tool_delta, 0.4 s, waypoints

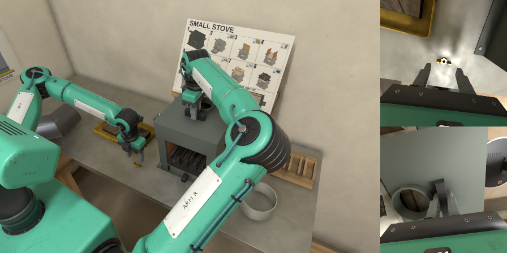R 16 544 666, 0 100 0, -46 0 -89, 16. L -239 776 664, -1 100 0, 89 1 -45, 56. Camera 1581, 0 67 74, 100 1 0

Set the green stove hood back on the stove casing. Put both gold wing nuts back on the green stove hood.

R500501504500500500510 L500500500
